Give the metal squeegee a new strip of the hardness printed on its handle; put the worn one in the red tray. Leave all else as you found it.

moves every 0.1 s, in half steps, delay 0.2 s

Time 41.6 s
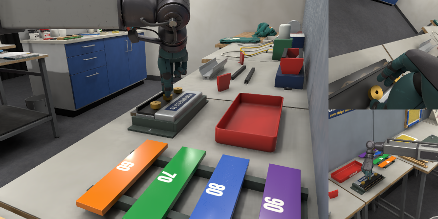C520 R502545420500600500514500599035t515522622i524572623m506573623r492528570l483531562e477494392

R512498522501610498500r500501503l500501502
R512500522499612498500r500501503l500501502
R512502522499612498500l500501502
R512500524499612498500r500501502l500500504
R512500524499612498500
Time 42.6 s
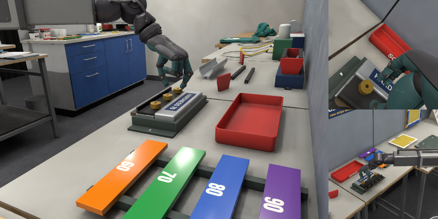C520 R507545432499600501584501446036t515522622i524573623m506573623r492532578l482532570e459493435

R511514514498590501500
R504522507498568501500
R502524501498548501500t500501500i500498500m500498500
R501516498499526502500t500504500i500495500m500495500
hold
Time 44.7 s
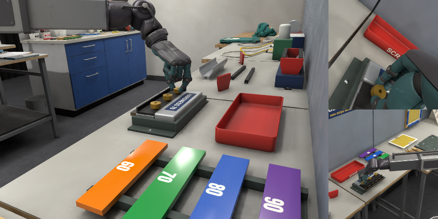C520 R509549435499600500591501459018t517529622i523562623m505562622r492529569l484530560e459497435

R499502498502396499500r500500496l500501498
R501502496502396501500
R501500496502396501500
R501500496502396501500r500500497
R501502496502394501500
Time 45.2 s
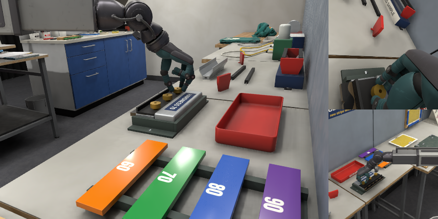C520 R509549435500600499586501550018t516529622i523562623m505562622r492528565l483531557e463497414

R501500496503394503500
R503500497503396503500
R503500497501398502500
R501500496501412502500
R503500497501430502500
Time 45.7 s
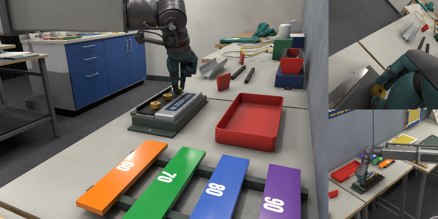C520 R509549435501600499502501600018t516529621i523562623m505562622r492528564l483531556e485497405

R503500497501460502500
Rt499522491
hold
R502500499499500502500
Rt499517494i499491498m500492497
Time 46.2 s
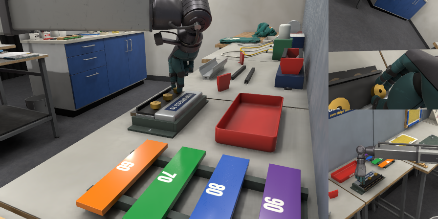C520 R509549435501600500477500597018t515530621i523562623m505563622r492528564l483531556e494498406

Rt500506498i500497499m500497499r500500499
R502498499t501500500i500501500m500501500r500500501
Rt500499500r499500500
R501496498i499500500r500500499
R501496498t499499500i499500500m500500499r500500499
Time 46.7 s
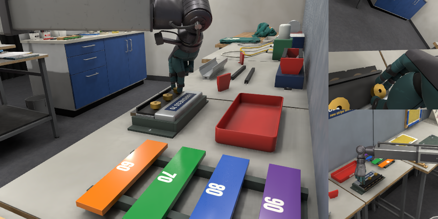C520 R509549435500600500477500597022t516528622i524565623m505565623r492528565l483531557e494498406

R501494498500502500500t500497500i499502500m500503500
R501488498500516500500t500494500i500508500m500507500r500500503l500499503
R498482501500536500500t500499500i500504499m500503500l500500506
R488482511500560500500t500497500i500504499m500504500r499500503l500500505
R477486522500576500500t499495500i500505500m501505500r499503506l499501509
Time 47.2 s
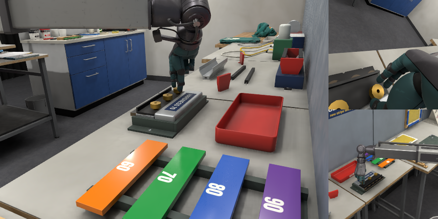C520 R509547435500600500490500599032t516524622i523571623m505570623r492528568l483530559e491495406

R466492531500584500500t499491500i500508500m501509500r499502506
R458498536500588500500t500490500i500510500m501510500r500502506
R458500537501588498500t500490500i500510500m500510500r500501503l500501503
R458500536501586498500t500494500r500501502l500501502
R460502536501582498500l500501502
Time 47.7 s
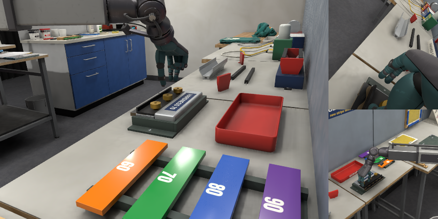C520 R499545444499600500567501575057t515511622i523584623m506583623r492531577l482532569e462493415

R466506531501576498500r500500501
R477522522498556499500
R489538509498532499500
R498542499500514500500l501500501
R502536494
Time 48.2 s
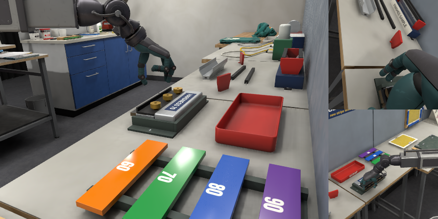C520 R493549450500600500594500534060t515510622i523585623m506585623r492532578l482532570e444497429

R501522490
R496508486
R493502481
R492500483
R492500491
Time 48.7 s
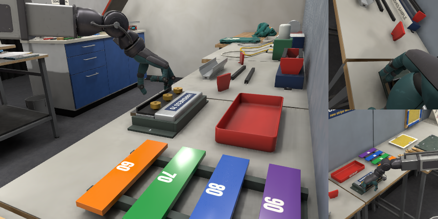C520 R492554447500600500595500533061t515510622i523585623m507586623r492532578l482532570e443501427

R490502497
R487502502
R486500504m498494500
R495496511m498493500
R504488516m499492500
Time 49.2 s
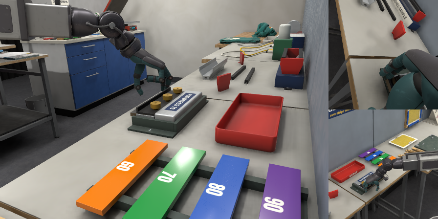C520 R489554448500600500594500533062t515510622i523585623m507589623r492532578l482532570e440501427

R505472512m499493500
R499458502m500499500
R497456497m501502500
R497466495m501503500
R499480496
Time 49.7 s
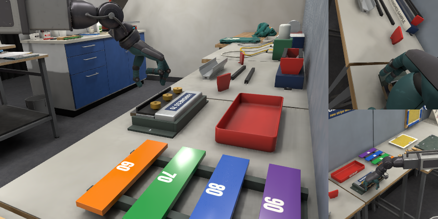C520 R489546450500600500595500533059t515510622i523585623m506583623r492532578l482532570e440495429

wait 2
R502500499
hold
Rt500498501i500503500m500502500r500500501
Rt500492501i499509499m499507501r499503514l500501505
Rt500485501i499514498m499513501r496524536l497509521
Rt500484500i498514497m498516500r495550540l491538534
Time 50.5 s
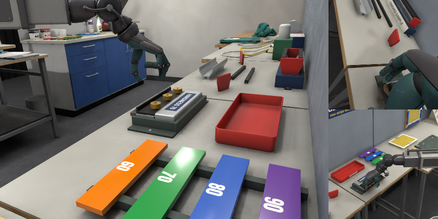C520 R489544450500600500595500533063t515509622i523588623m506586623r492532580l482532571e440493429

Rt500488499m498513499r496561525l490561523
Rr500544507l494552507
Rr501524498l497532494
Rr501513497l500513494
R499500496500504500500t500502500i500498501m500499500r500505498l500499501
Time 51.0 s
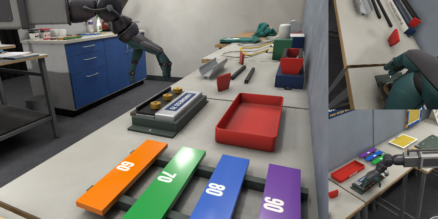C520 R489544450500600500595500533093t515490622i521603619m504605623r487598622l472595602e440493429

R493500481500520500500t500505500i500495502m500495500r500497499l500492504
R486500462500540500500t500508500i500493502m500492500r500492499l500491504
R478502448500558500500t500510500i500491502m500490500r500490499l500492503
R475502438498568499500t500511500i500490502m500489500r500490500l500497501
R473502436498572499500t500511500m500489500r500495500l500498501
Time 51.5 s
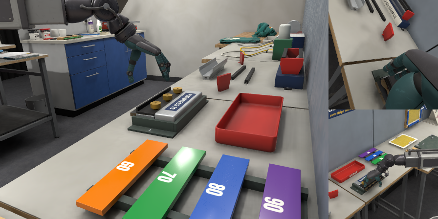C520 R486544444500600500599500513086t515497622i521597621m504598623r488597620l472591604e435493429

R474502434498576499500t500504500i500493501m500495500r500495500
R474502434500576500500t500502500m500496500r500495500l500498501
R474502434500576500500t500501500
R474502434498574501500t500502500m500498500
R474502434498574501500t500501500i500498500
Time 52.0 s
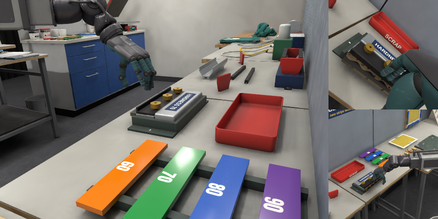C520 R479544428500600501586500448064t515507622i521586623m504587623r488587619l472587605e430493429

R474506434498572501500t500509499i500494500m500497499
R477510437498568501500t500501500i500501500m500499500
R487520452499546502500i500502500
R497526468499524502500t500497500m500501500
R501518484
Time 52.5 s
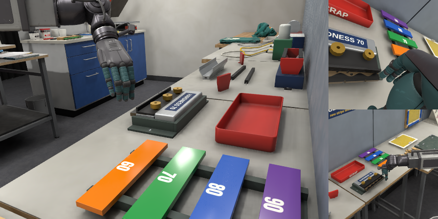C520 R473546411501600500538500408057t515512622i521583623m504584623r488586620l472586605e435495426

hold
R502502499
hold
hold
hold
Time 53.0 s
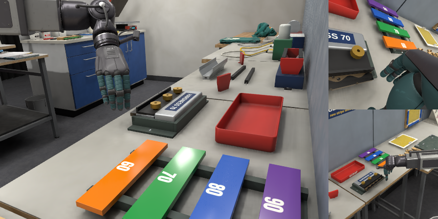C520 R473549408500600500532500405060t515510622i521585623m504585623r488586620l472586605e436497426

R502510499
R502520499
R504524499
R504520501
R505512506
